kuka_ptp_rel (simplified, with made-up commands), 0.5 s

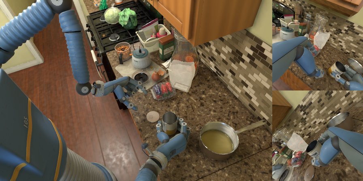R joints 79 38 50 89 -61 38 51, 774 -104 982, 28 91 -31, 96 -29 0, 76, tips 27 21 198, 37 123 200, 7 124 199, -22 122 193. L joints 113 8 27 126 14 73 37, 666 67 1068, 52 -58 -62, -74 -67 0, 66, tips 26 -12 198, 27 -138 200, 11 -70 120, -18 -64 106. Torso joints 449. Camera 525 -594 1914, 13 65 -75, 93 -34 -13

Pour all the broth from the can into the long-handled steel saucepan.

R: PTP_REL {A1 0.00, A2 0.01, A3 0.01, A4 0.03, A5 0.03, A6 0.00, A7 -0.05}
R: GRIP(125.0)
R: SET_thumb({thumb_x -0.8, thumb_y -24.1, thumb_z -0.1})
R: SET_index({index_x 0.1, index_y 28.8, index_z -0.2})
R: SET_middle({middle_x -0.1, middle_y 29.3, middle_z 0.0})
R: SET_ring({ring_x -0.1, ring_y 30.6, ring_z 0.1})
